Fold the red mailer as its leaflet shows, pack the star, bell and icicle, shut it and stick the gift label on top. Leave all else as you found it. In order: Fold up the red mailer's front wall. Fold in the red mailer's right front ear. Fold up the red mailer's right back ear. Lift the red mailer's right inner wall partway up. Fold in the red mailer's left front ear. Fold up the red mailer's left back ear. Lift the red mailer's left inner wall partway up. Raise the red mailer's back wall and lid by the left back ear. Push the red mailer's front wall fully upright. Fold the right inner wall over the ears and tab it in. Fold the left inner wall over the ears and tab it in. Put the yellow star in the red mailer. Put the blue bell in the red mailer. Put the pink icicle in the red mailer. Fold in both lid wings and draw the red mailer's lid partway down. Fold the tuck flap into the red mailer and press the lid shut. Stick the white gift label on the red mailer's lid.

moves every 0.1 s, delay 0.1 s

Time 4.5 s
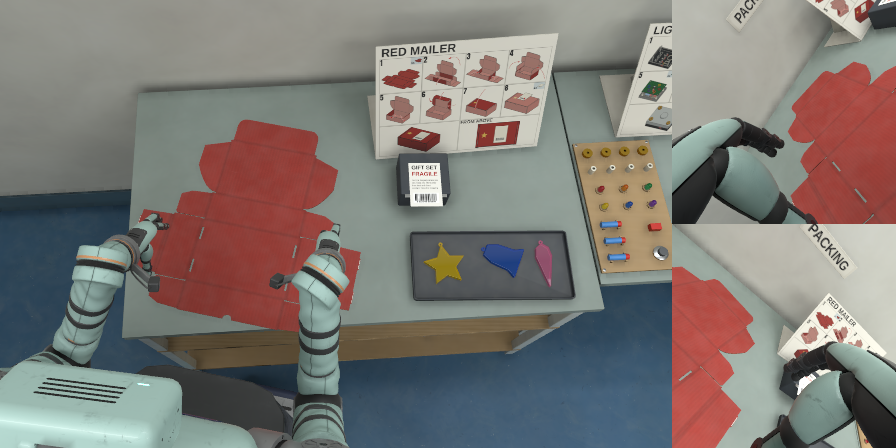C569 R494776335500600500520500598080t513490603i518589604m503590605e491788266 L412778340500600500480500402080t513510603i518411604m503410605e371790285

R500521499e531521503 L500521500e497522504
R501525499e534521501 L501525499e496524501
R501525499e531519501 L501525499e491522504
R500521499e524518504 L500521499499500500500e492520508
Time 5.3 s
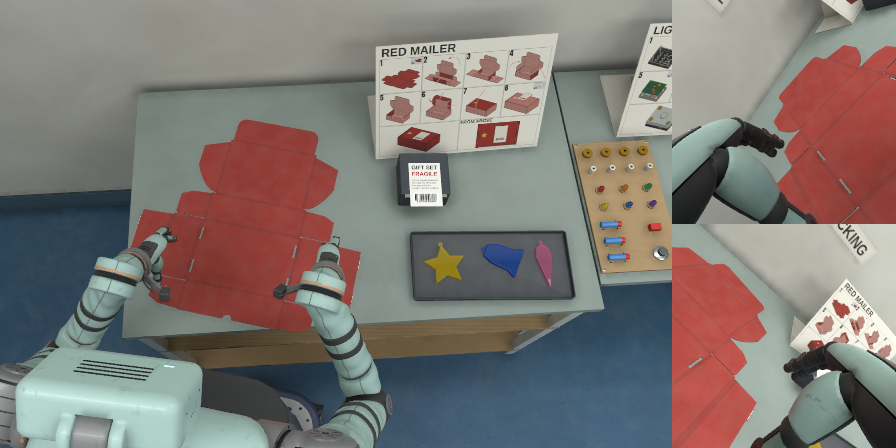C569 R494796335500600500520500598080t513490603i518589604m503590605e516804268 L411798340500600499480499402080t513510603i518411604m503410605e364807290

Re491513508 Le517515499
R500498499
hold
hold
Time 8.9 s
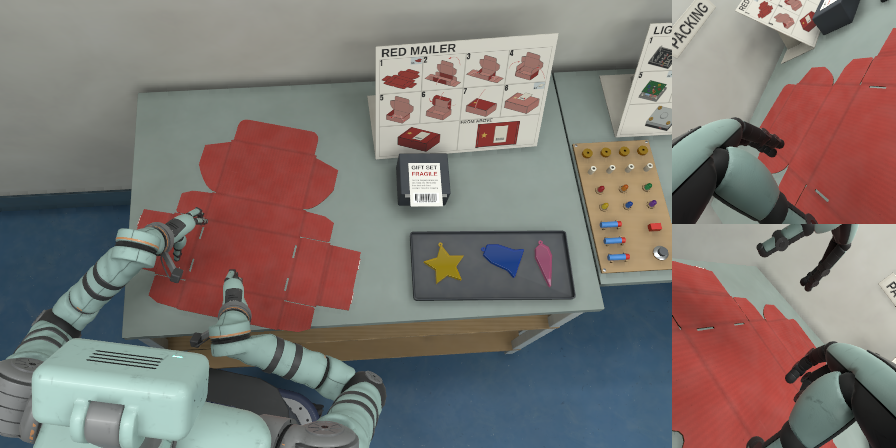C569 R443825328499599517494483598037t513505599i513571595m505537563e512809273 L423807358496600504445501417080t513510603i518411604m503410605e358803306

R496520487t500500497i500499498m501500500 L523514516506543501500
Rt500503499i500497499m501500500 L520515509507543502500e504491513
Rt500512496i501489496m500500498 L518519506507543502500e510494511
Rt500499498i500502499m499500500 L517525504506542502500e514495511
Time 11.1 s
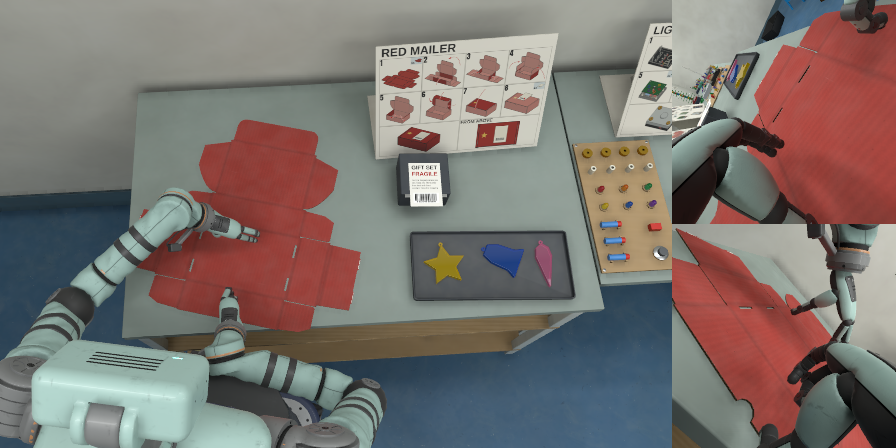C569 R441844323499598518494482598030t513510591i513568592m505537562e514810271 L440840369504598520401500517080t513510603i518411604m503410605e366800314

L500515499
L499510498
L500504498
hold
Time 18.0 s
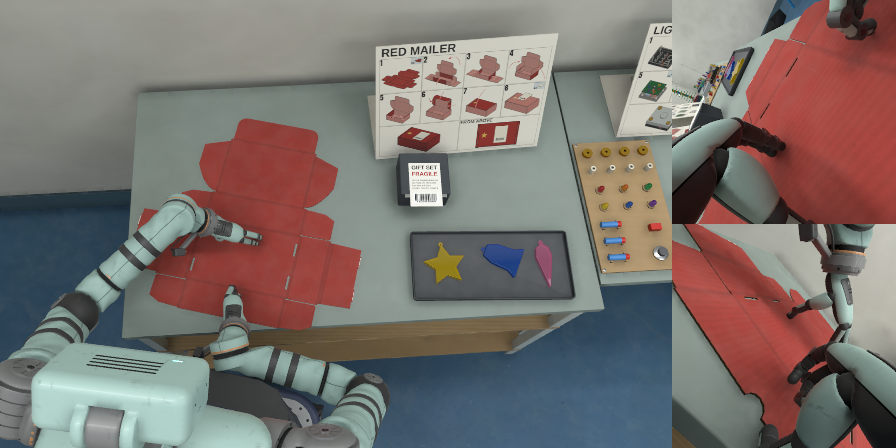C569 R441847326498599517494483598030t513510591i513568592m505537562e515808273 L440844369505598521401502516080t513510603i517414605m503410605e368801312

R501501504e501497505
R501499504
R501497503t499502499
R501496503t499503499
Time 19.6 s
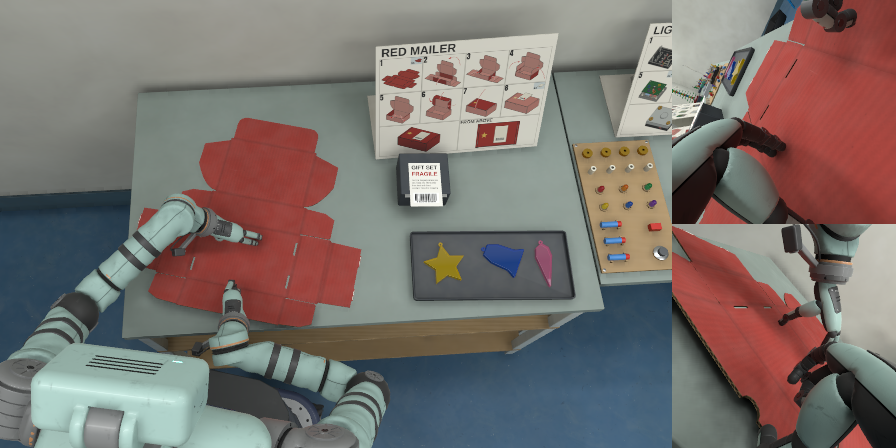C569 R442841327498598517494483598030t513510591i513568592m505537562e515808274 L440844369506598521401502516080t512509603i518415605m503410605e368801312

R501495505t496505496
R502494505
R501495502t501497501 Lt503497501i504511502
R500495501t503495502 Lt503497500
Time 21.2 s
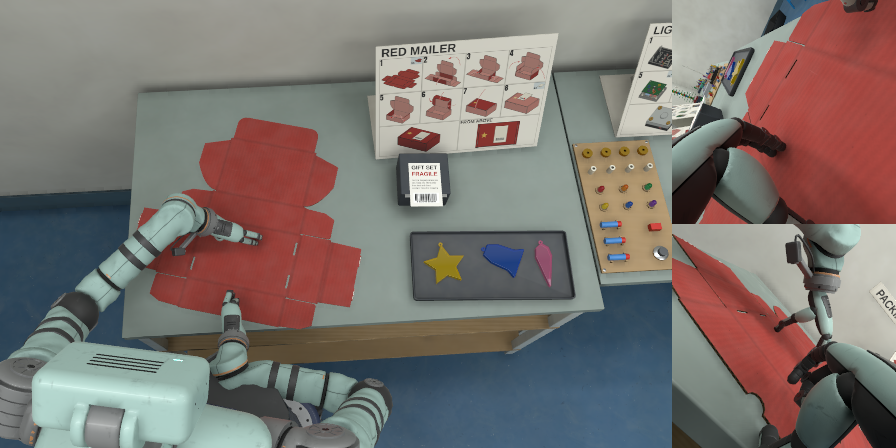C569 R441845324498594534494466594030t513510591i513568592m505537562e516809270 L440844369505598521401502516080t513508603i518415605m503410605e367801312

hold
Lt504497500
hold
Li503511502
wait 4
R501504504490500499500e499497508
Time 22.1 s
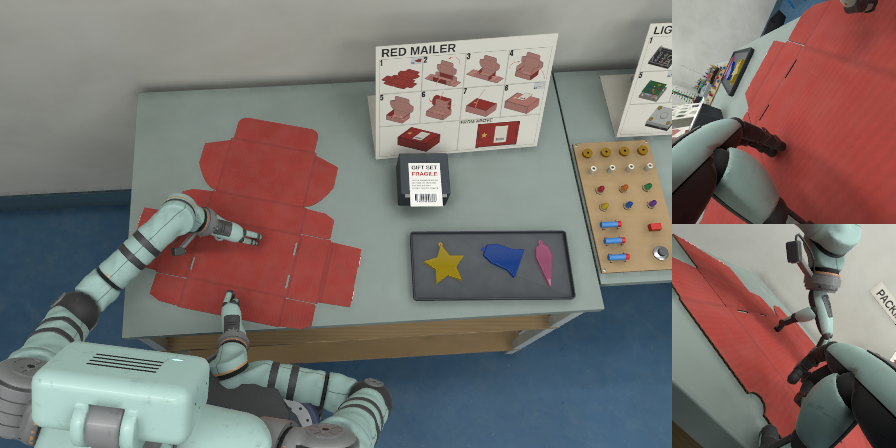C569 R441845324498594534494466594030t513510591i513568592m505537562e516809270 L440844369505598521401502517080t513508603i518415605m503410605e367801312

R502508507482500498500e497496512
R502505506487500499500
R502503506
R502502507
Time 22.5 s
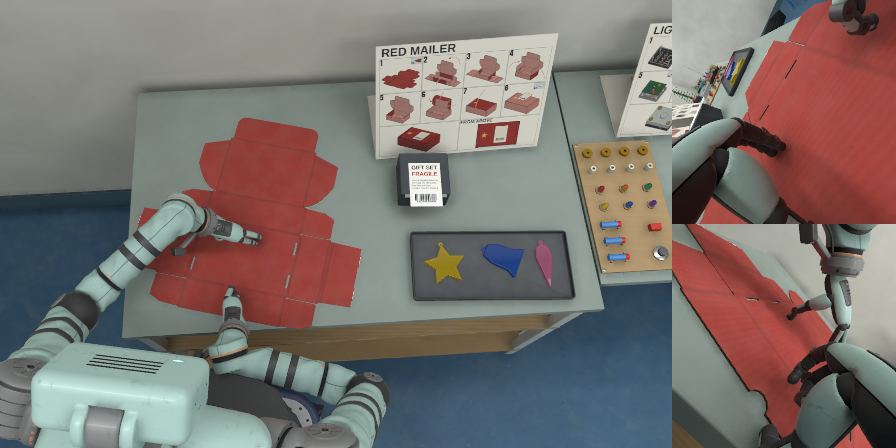C569 R441847325499598518494482598030t513510591i513568592m505537562e515808273 L440844369505598521401502516080t513508603i518415605m503410605e368801312

R502501507
R502501506
hold
R502499503
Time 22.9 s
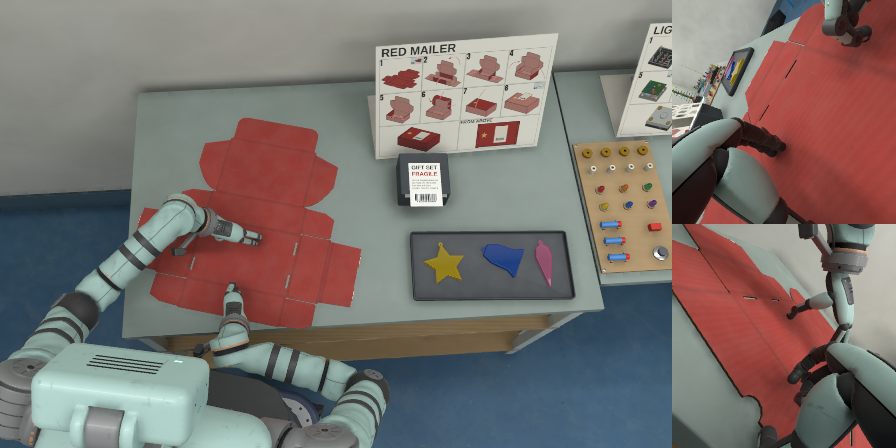C569 R441847327499599517494483598031t513508591i513568592m505537562e515808275 L440844369505598521401502516080t514508603i517415605m503410605e368801313

R502497503t499502499
R501496503t499503499
R501496502t498504498
R501495502t498505498
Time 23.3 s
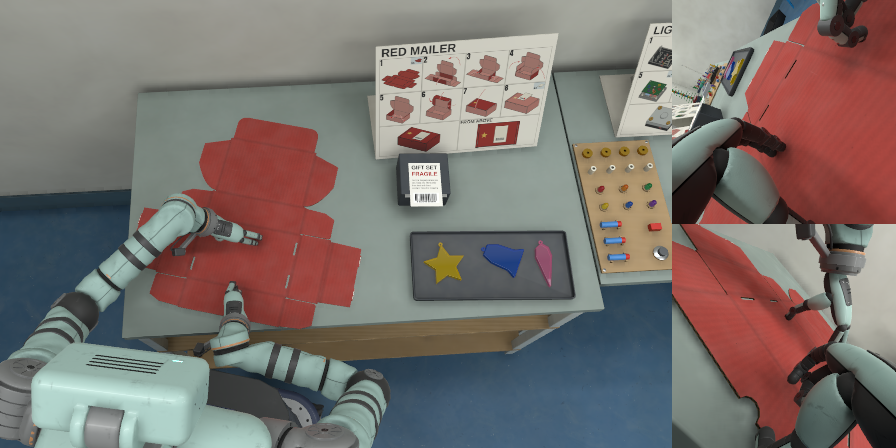C569 R442846328499599517494483598032t514507592i513568592m505537562e515808275 L440844369505598521401502516080t514508603i517415605m503410605e368801313

R501495503500500500500 Lt503498500
R501495503t497505498
R501495504 Lt502498500
R501495504
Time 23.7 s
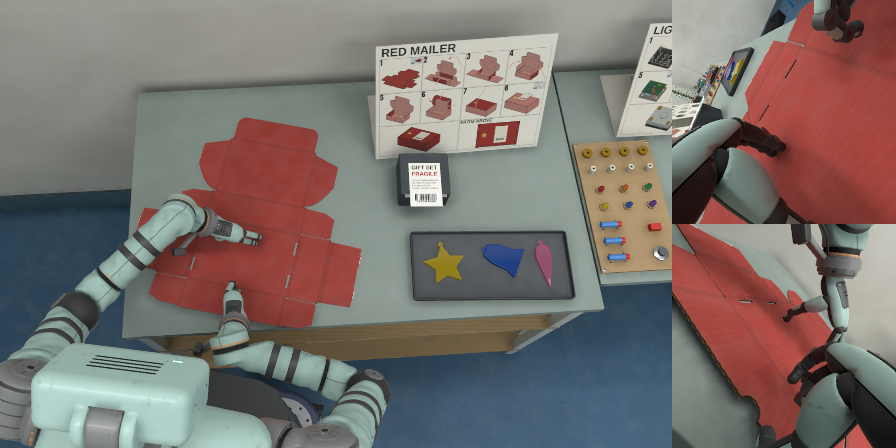C569 R442844328499599517494483598031t514509591i513568592m505537562e515808275 L440844369505598521401502517080t514508602i517415605m503410605e368801313

R501494504t497505497 Li504511502
R502495504
R502495504t497505497
R502495505t497505497
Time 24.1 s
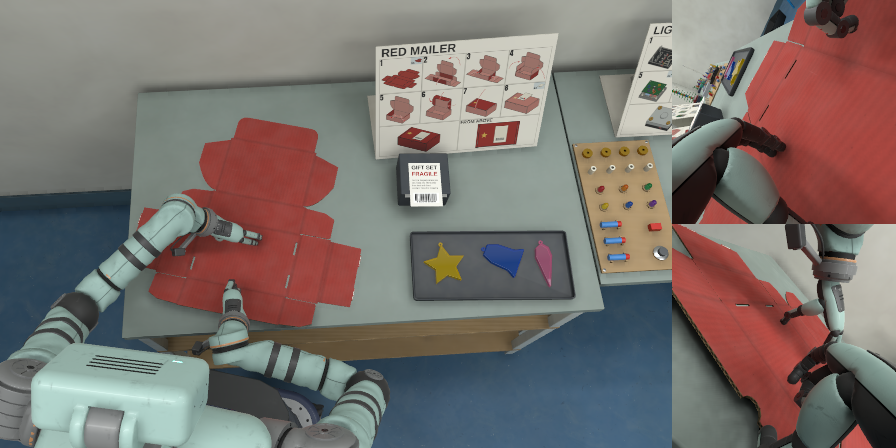C569 R442842328499599517494483598030t513509591i513568592m505537562e515808275 L440844369505598521401502516080t513508602i517415605m503410605e368801312

R501495505
R501494505e501497506
R502494505
R502495505 Li504511502
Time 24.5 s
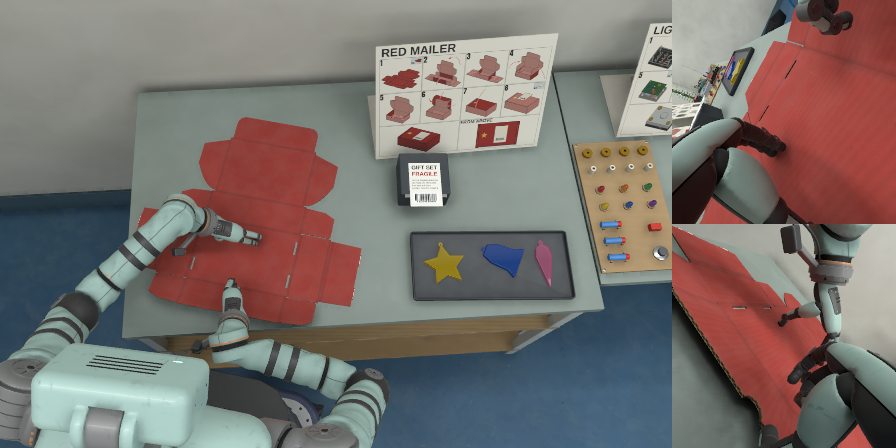C569 R442840328499599517494483598029t513510591i513568592m505537562e515807276 L440844369505598521401502516080t513508602i517415605m503410605e368801312

R502495505
R502495506t498504497
R501495506
R502495506t498503497
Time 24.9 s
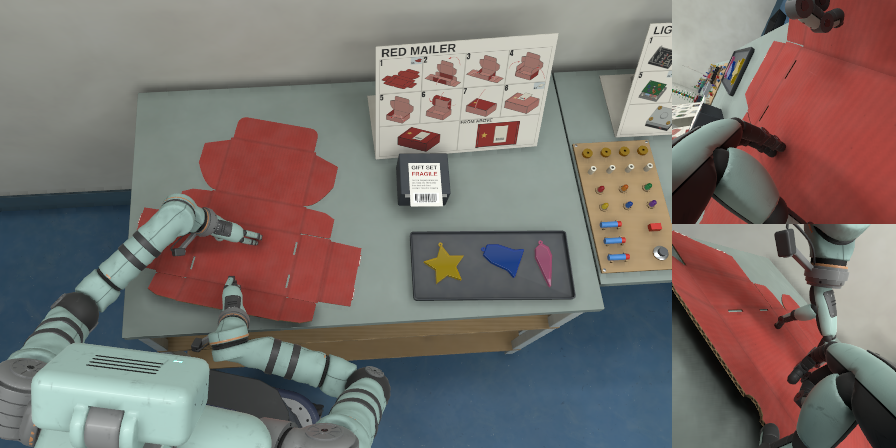C569 R442839329499599517494483598029t513511590i513568592m505537562e515807276 L440844369505598521401502516080t513508602i517415605m503410605e368801312

R501496504
R500497498t498502498
R499499491501500500500t498501498
R497506487505500500500 Lt503498501
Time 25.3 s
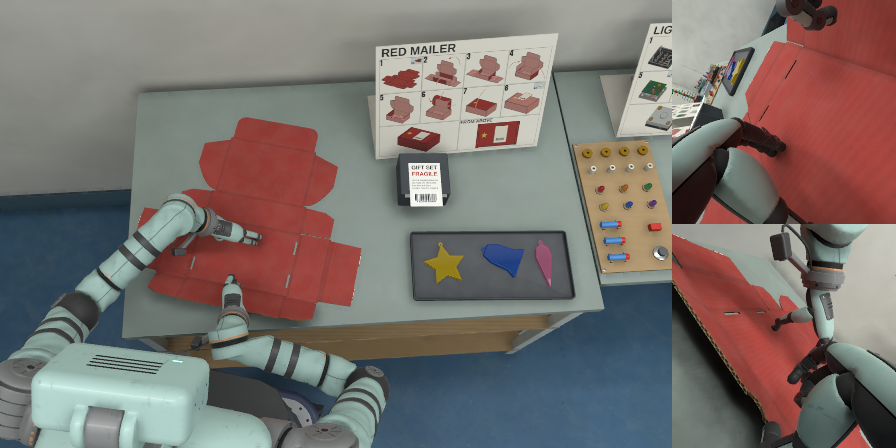C569 R442838329499599517494483598027t512513590i513568592m505537562e515807276 L440844369505598521401502516080t513508602i517415605m503410605e368801312

R497514487509500500500t500498500 Li504511502
R498516491511499501500t502496501
R499513495511499501500e505499498 Li504511502
R500507498507500500500
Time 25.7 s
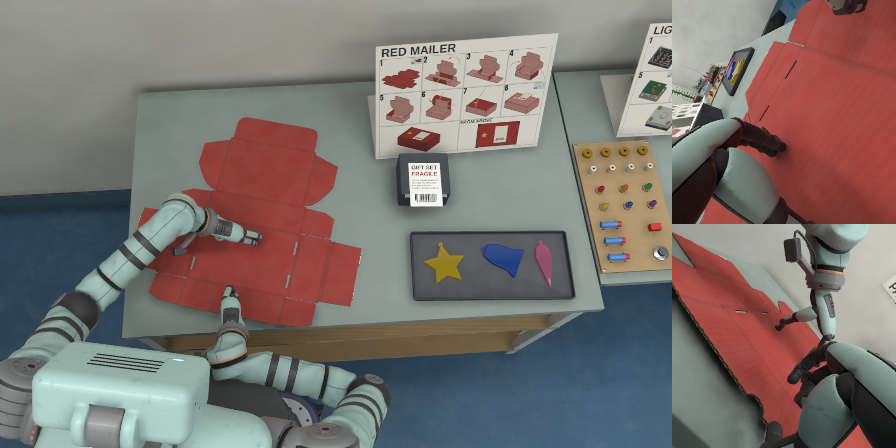C569 R441844325498595530493470595028t512512590i513568592m505537562e516808272 L440844369505598521401502516080t514508603i518416605m503410605e368801312

R500502500
R500500500
hold
hold
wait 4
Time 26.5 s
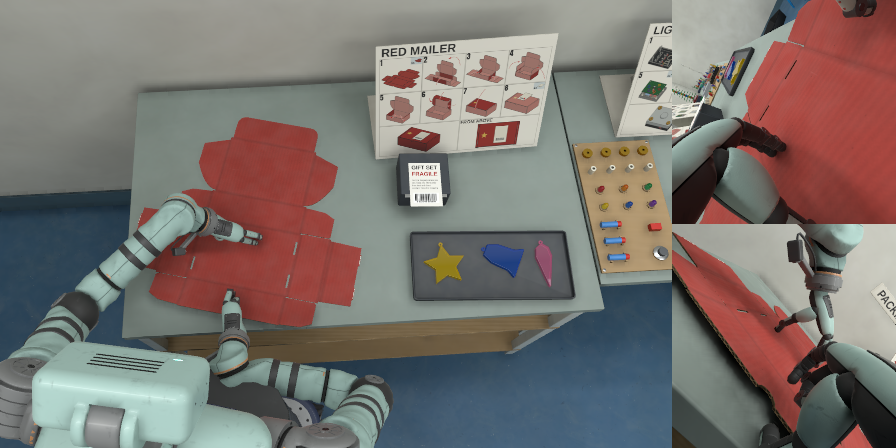C569 R441845325498594534494466594029t513510591i513568592m505537562e517808272 L440844369505598521401502516080t514508603i518416605m503410605e368801312

hold
R501499505
R502499510500500501500
R502498510
R502495508501500500500
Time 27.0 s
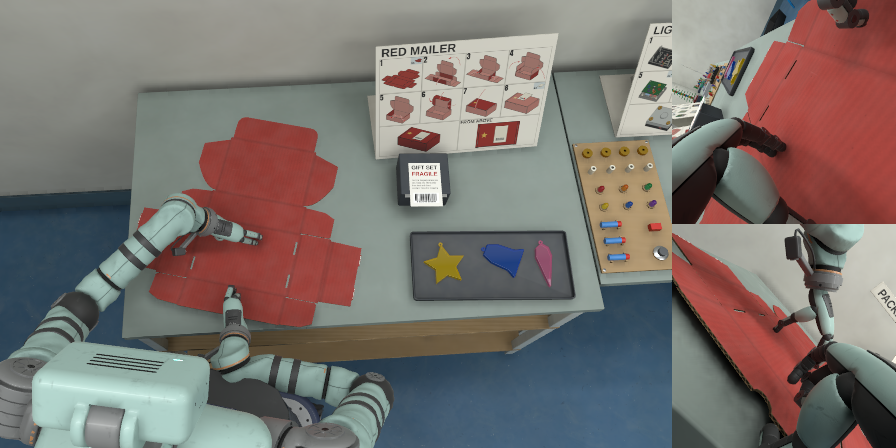C569 R441845328497594534494466594029t513510591i513568592m505537562e517808273 L440844369505598521401502516080t514508603i518416605m503410605e368801312

R502491507500496500500
R501488508497492500500
R502484511494487499500e518477527
R503482513492481498500
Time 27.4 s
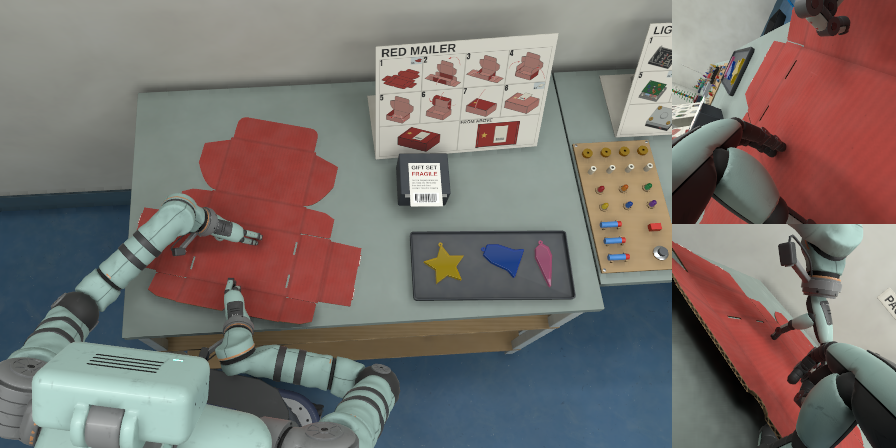C569 R442840331494595530483469594030t514509591i513568592m505537562e522802280 L440844369505598521401502516080t514507603i518416605m503410605e368801312

R504481516491476497500
R506482518491473497500 Li503511502
R508486519493472497500t497501499
R510489520496473498500t496502499
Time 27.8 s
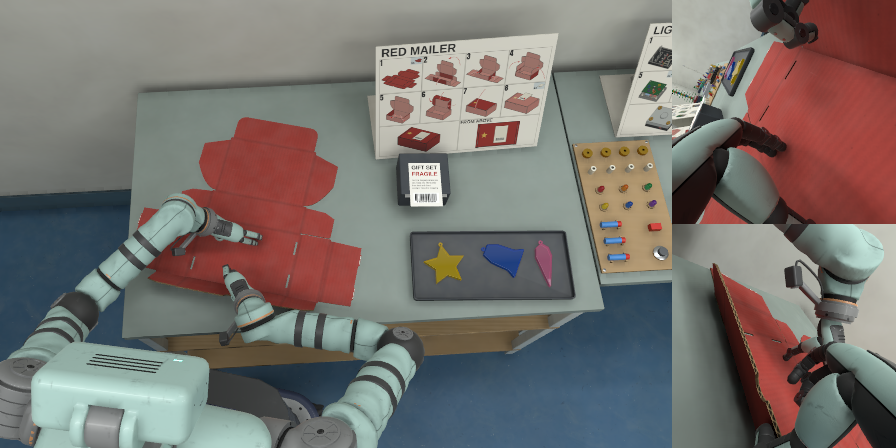C569 R443835337490598517452481585031t515509591i513568592m505537562e530788292 L440844369505598521401502516080t513507603i518416605m503410605e368801312

R511494520498475500500e513451523
R511500519499478500500t495502499e506457520
R511504517500483500500e500467516
R511507515500487500500t495501500
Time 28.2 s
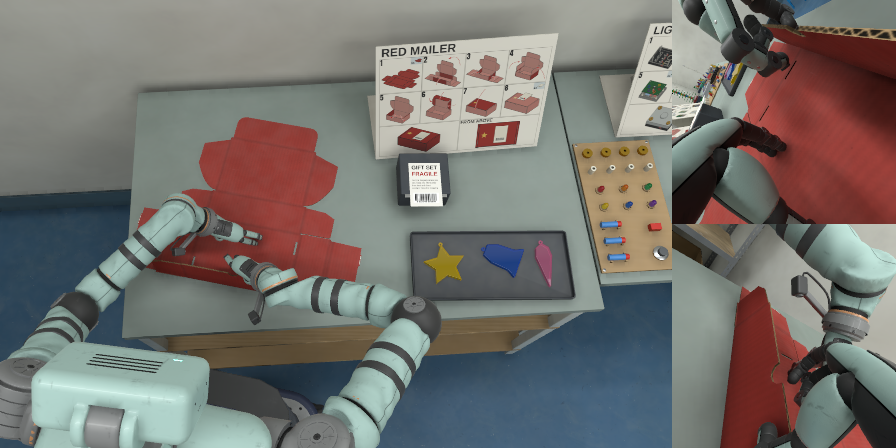C569 R447834344487599511425483564029t514510591i513568592m505537562e535768302 L440844369505598521401502516080t513507603i518416605m503410605e367801312

R509509512500491500500
R507509508500495500500
R509502496501500502500t496499500
R514495484502506503500t497498500
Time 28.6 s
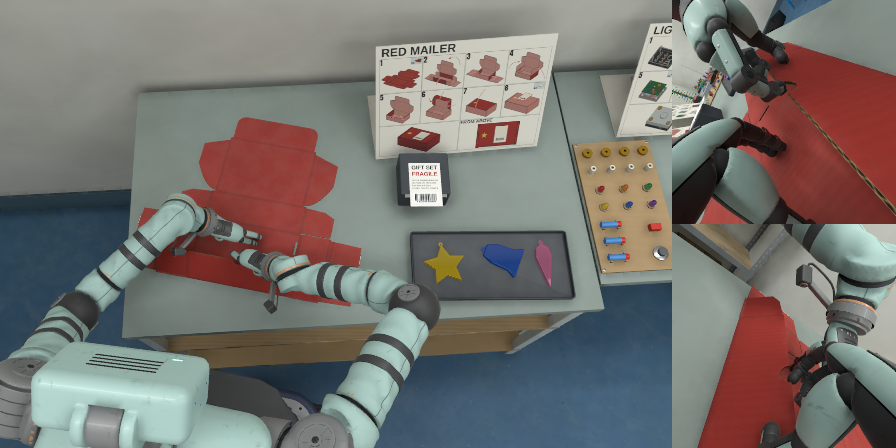C569 R451836347484598510419481556028t512512591i513570592m505537562e536762304 L440844369505598520401502517080t514507603i518416605m503410605e368801312

R522494474502512503500
R530497468503514503500t498498500 Li502511502
R537505467504514503500t499498500
R539510470503512503500
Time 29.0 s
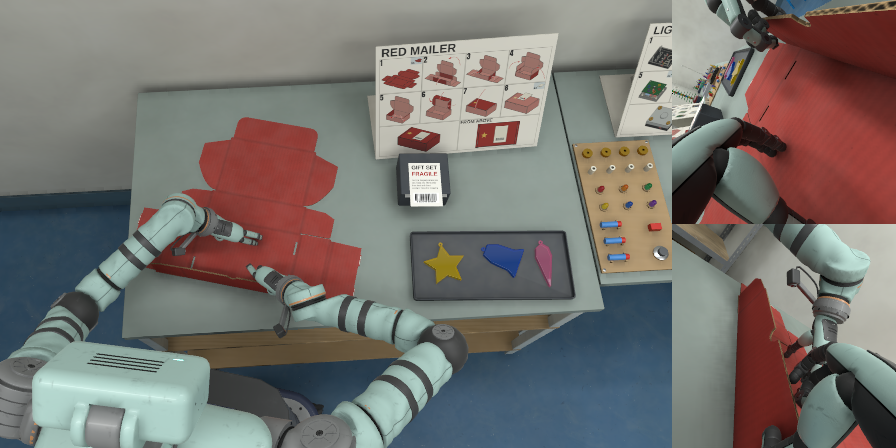C569 R463835335482597518433475569030t510510591i513569592m505537562e550774283 L440844369505598520401502517080t513507603i518416605m503410605e367801312

R525507481502507502500t502499500
R508502493t503500500
hold
hold
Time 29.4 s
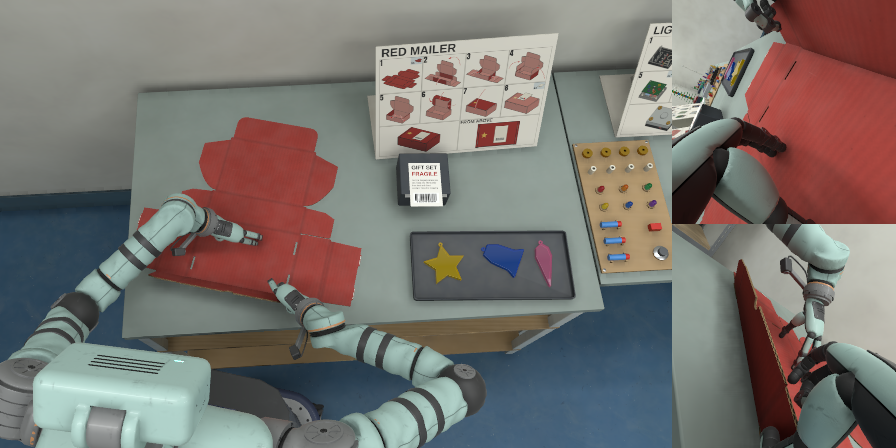C569 R470837330482596521437472573031t512509591i513569592m505537562e555777273 L440844369505598520401502517080t513507603i517416605m503410605e367801312

R500500500
hold
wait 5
R502499500
R515501496
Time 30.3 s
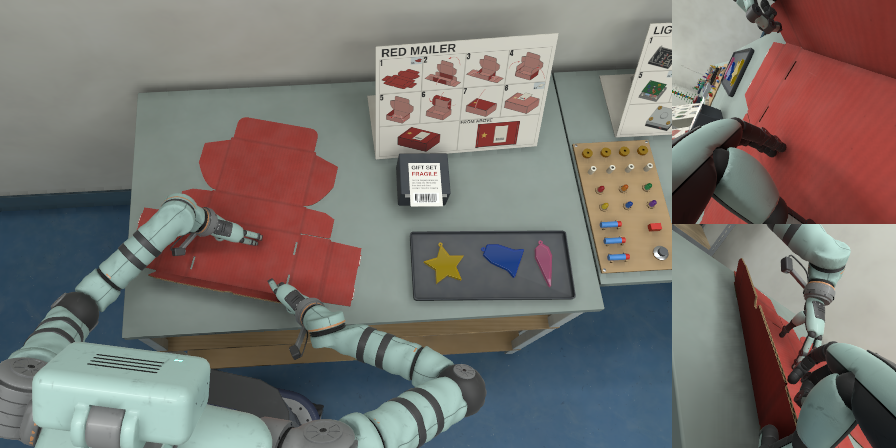C569 R470837330482596521437472573030t513510591i513569592m505537562e555777273 L440844369505598520401502517080t513507603i517416605m503410605e367801312

R526502495500498500500
R520496506500491500500
R508489519500484500500
R497486526499481500500
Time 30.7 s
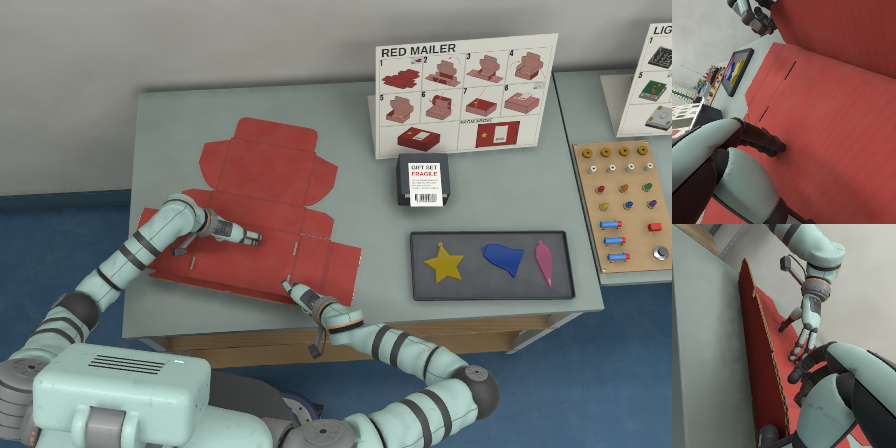C569 R478837331480596519431472566030t513509591i513569592m505537562e559770272 L440844369505598521401502517080t513507603i517416606m503410605e367801312

R489485527499481500500t500501500 Li503510502
R481486524500481500500
R476489520500481500500
R471492513500481499500
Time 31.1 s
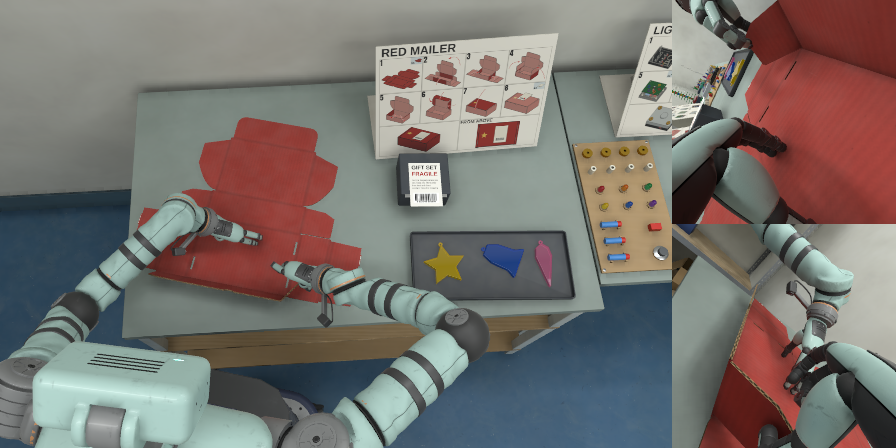C569 R472831342474596513415471544030t513510591i513569592m505537562e552752293 L440844369505598520401502517080t514507603i518416606m503410605e367801312

R468495507500481499500
R467498499499481500500
R467502491499482500500t499501499e469497521
R471505486500484500500
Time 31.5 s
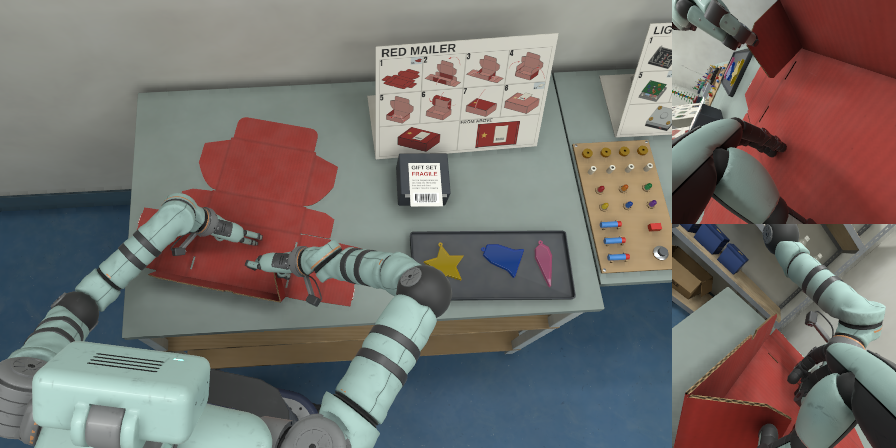C569 R458830343472596505406472518030t513510591i513569592m505537562e536743309 L440844369505598520401502517080t514507603i518416606m503410605e367801312

R476507483500487500500
R482507484500493500500
R487507486500498500500t500499500 Lt503499500
R492505489
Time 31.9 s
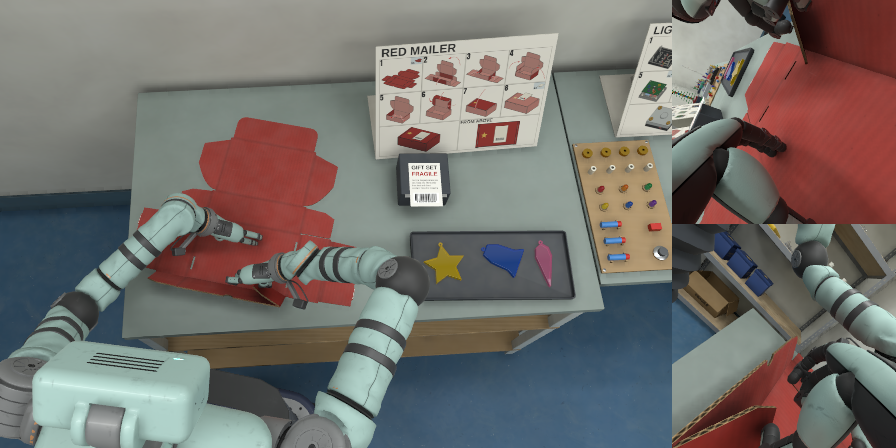C569 R448834335472596500404472502029t512511590i513569592m505537562e527746313 L440844369505598521401502517080t514507603i518416606m503410605e367801312

R495503493500500500500
R498501496
hold
hold
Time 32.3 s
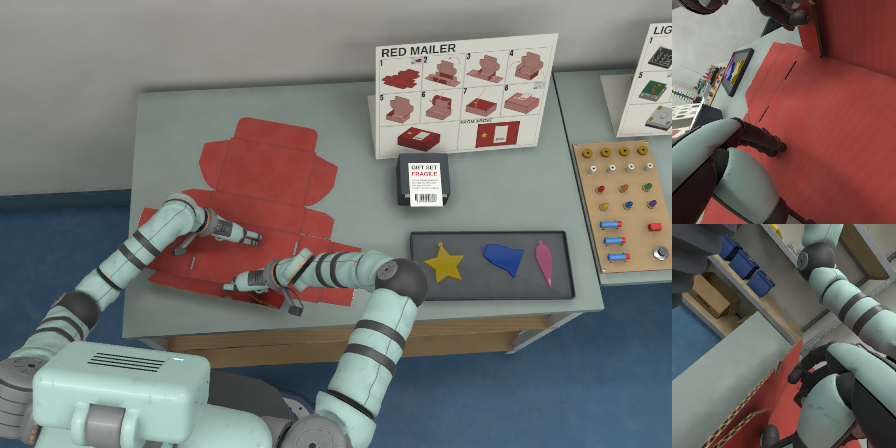C569 R447835333472596500404472502030t512510591i513569592m505537562e527747313 L440844369505598520401502517080t514507603i518416606m503410605e367801312

R501499502
R509493513500502500500t501499500
R519488524500505500500
R531488527500513500500
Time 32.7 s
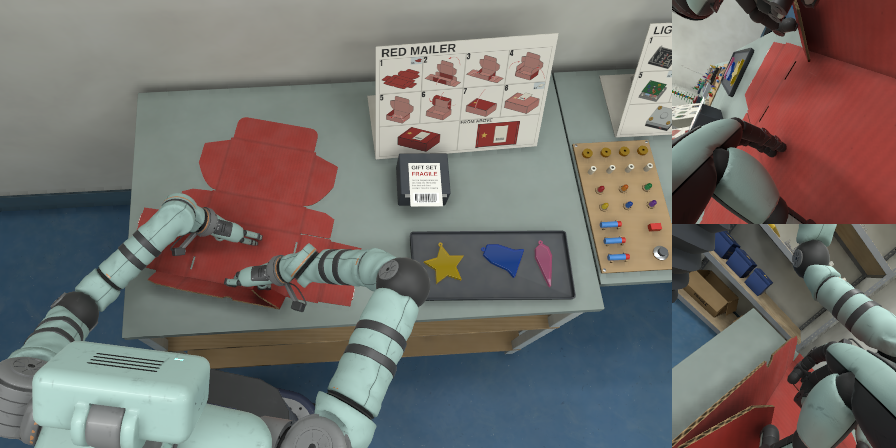C569 R451833339472596501404472506030t513510591i513569592m505537562e528745313 L440844369505598521401502517080t514507603i518416606m503410605e367801312

R540490525500521500500
R543492514500523500500t500501500
R541495508500521500500
R529503522500512500500
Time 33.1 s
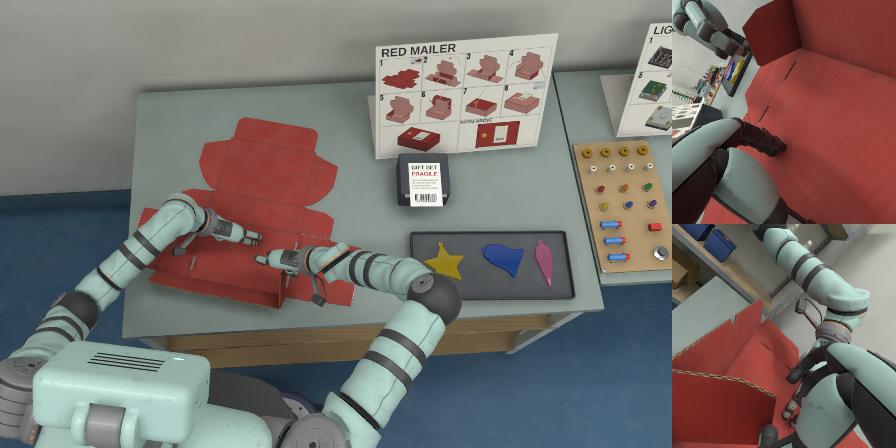C569 R467829346474596509410472532030t513510591i513569592m505537562e540744306 L440844369505598520401502517080t514507603i518416606m503410605e367801312

R517511540501504499500
R519514547503504495500
R527514544506506492500
R535513539509508490500
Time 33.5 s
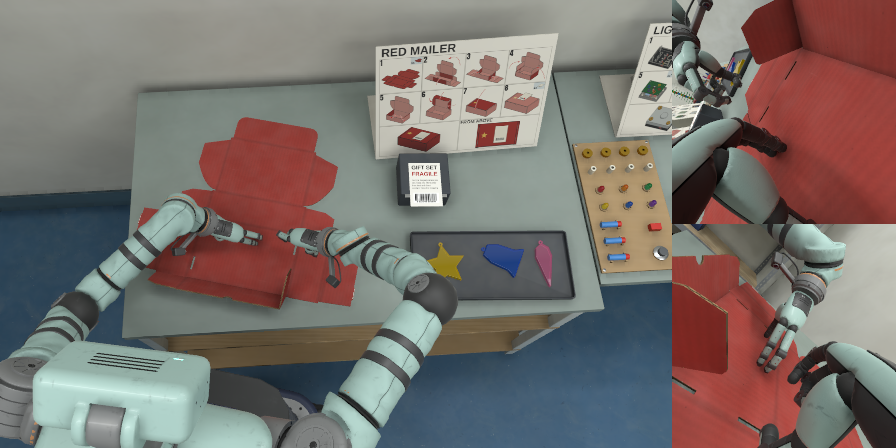C569 R478834363479597514412475541029t513510591i513569592m505537562e539746306 L440844369505598520401502517080t514507603i518417606m503410605e367801312

R538515533509509488500
R529520524507507490500
R516524514505505493500
R507516506
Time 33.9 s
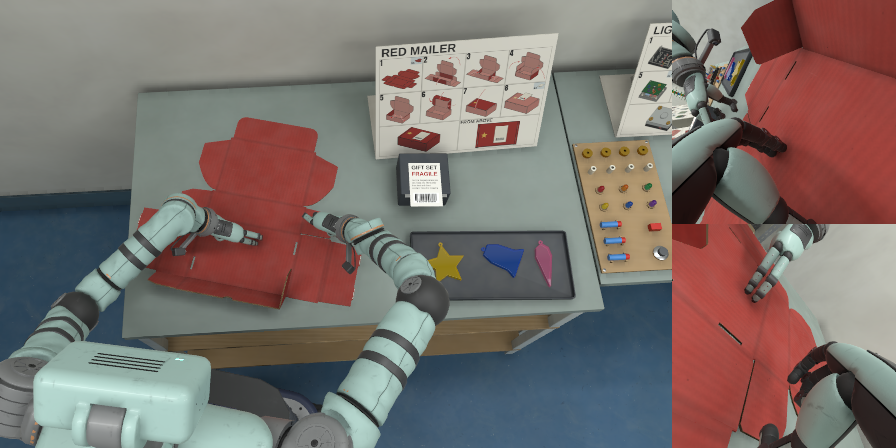C569 R492842376494596526414482548029t513510591i513569592m505537562e536752307 L440844369505598520401502517080t514507603i518417606m503410605e367801312

hold
hold
R499499500
hold
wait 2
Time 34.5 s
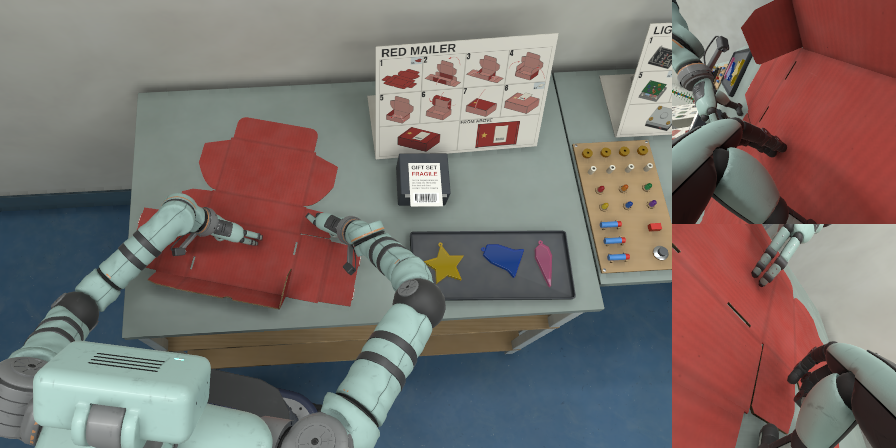C569 R493845377497596528414483549029t513510591i513569592m505537562e535756307 L440844369505598520401502517080t514507603i518417606m503410605e367801312

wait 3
Li502510502
R499500501
R498504501501499500500
R497505501
R495503501 Li502509501
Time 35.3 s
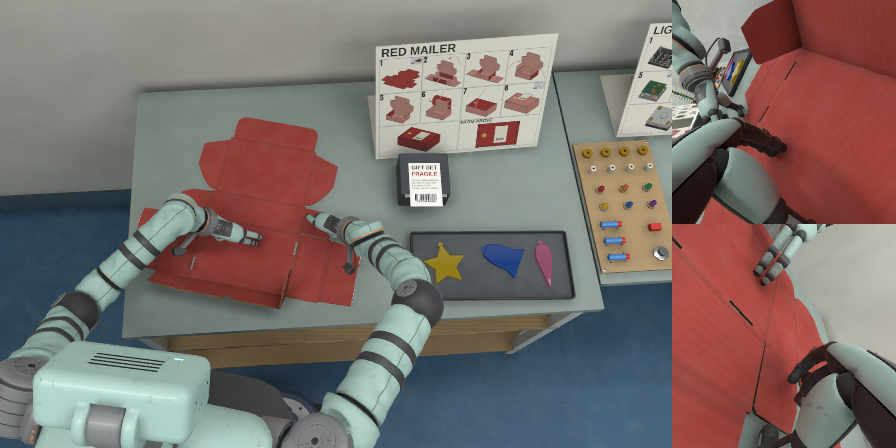C569 R493847377496596528414482548029t513510591i513569592m505537562e534758307 L440844369505598521401502517080t514507603i518417606m503410605e367801312

R493502501t500499500
R493501501
R494501501 Li502510502
R494501501500500500500t502500500
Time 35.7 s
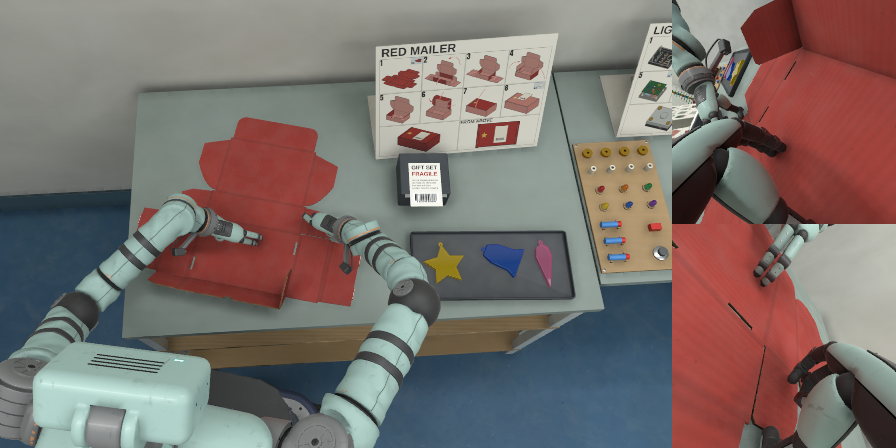C569 R491847378497596528414483548031t511509591i513569592m505537562e533758308 L440844369505598521401502517080t514507603i517416605m503410605e367801312

R495500500
R495497500t503502500
R495494501
R496491501t504503499 Li503509502
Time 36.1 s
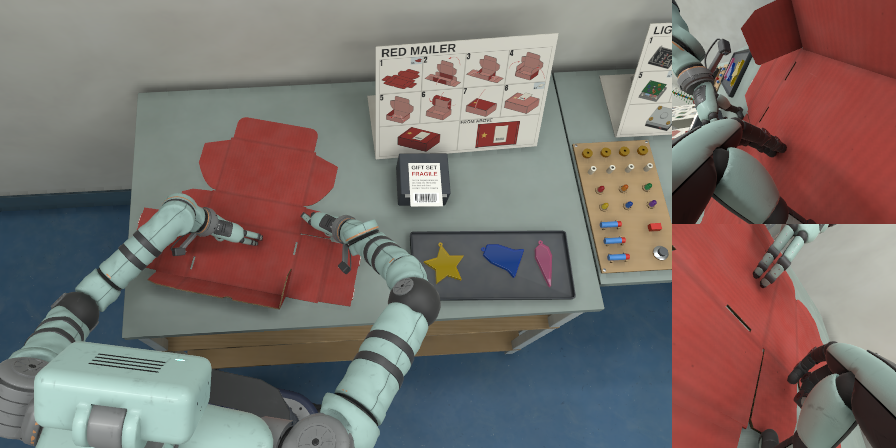C569 R491846378497596528414483548033t512507592i513569592m505537562e533757308 L440844369506598520401502517080t514508603i517417606m503410605e367801312

R495490500t503504498
R494489500t503505498
R493488500
R491487501t503505498
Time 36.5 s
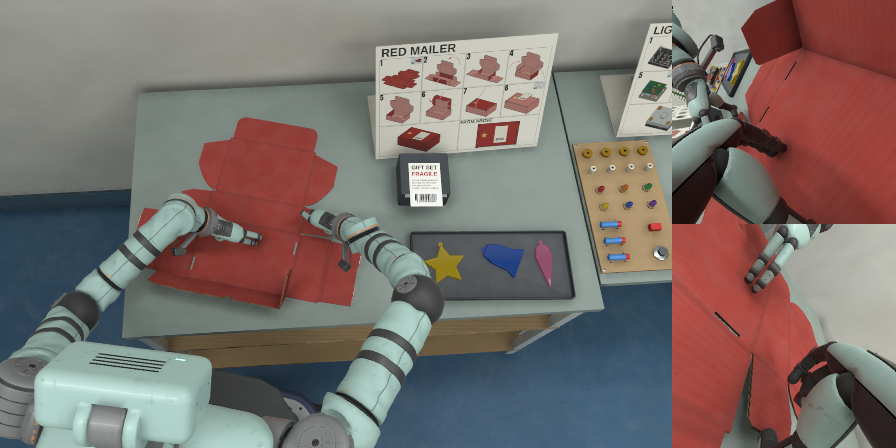C569 R490842378497596529414483548032t512508592i513569592m505537562e534754308 L440844369506598520401502517080t515508603i518418606m503410605e367801312

R489486501 Lt502498500i502507501
R487485501t503505497
R485485502 Li503506501
R481485503t504503498 Li503505501
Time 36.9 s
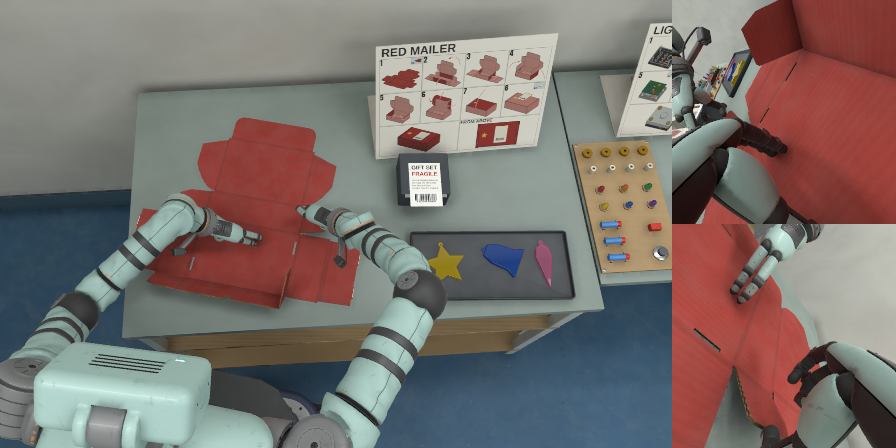C569 R487834379497596529414483548028t512512590i513569592m505537562e534747309 L440844369506598520401502517080t515507603i517418606m503410605e367801312

R485488502 Lt501498500
R499494500t504500499
R513504497
R523518495t499497501
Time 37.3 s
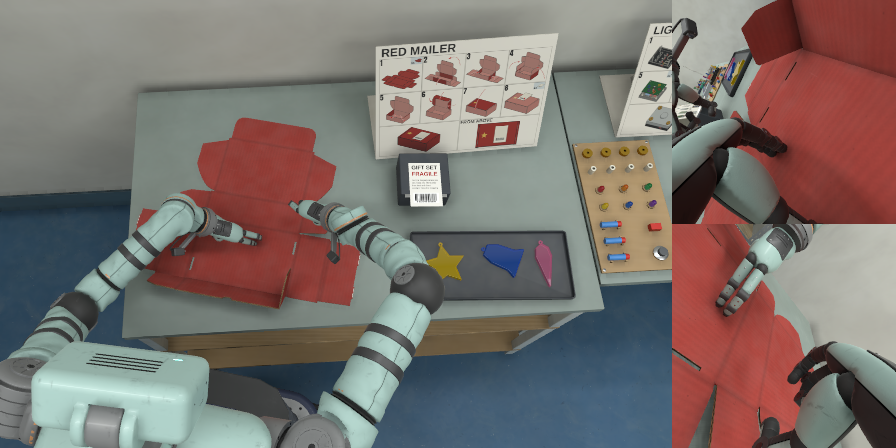C569 R485831379497596528414483548026t515514590i513569592m505537562e533744310 L440844369506598520401502517080t515507602i518417606m503410605e367801312

R523528496t497496501 Li502506501
R514532498
R501526500 Lt500499501
R488511503
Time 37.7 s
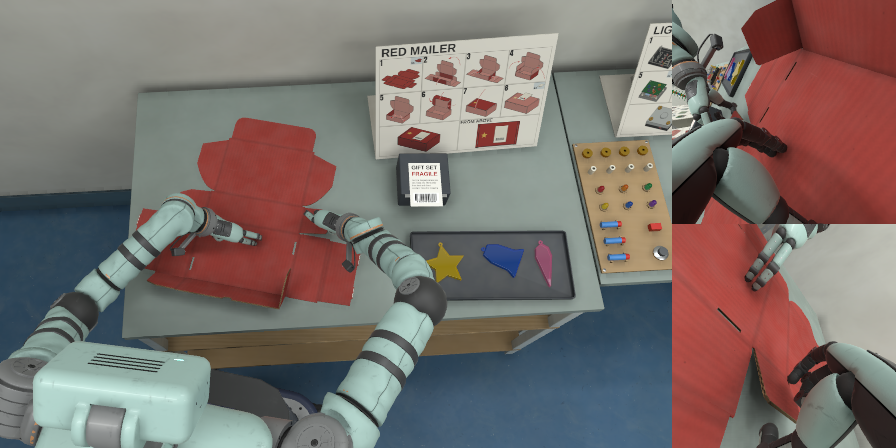C569 R493844377497596528414483548030t513510591i513569592m505537562e535754307 L440844369506598520401502517080t515507602i518417606m503410605e367801312

R483498505 Li502507502
R485491504 Li502506501
R487485503
R486478504499501501500 Lt499499500i502505501
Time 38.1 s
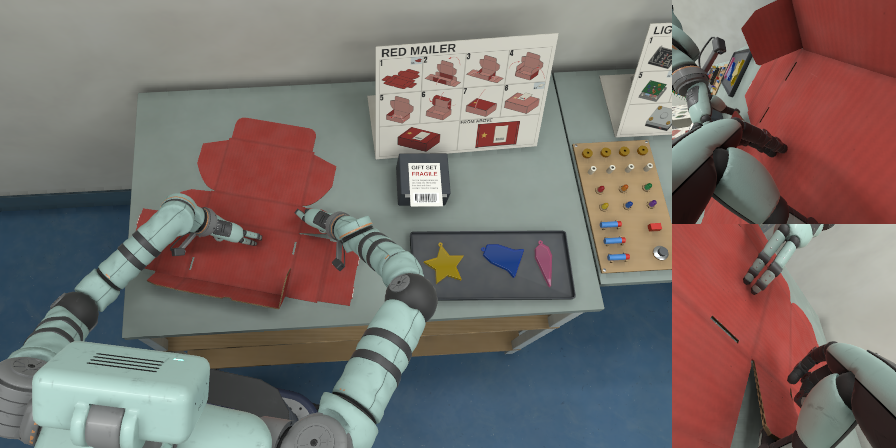C569 R486842379497596529414483548030t513510591i513569592m505537562e532754310 L440844369505598520401502517080t515507603i518418606m503410605e367801312

R482476505497502501500
R476478506497502501500 Li502506501
R471484507497501502500 Li502505501
R469491507497501502500
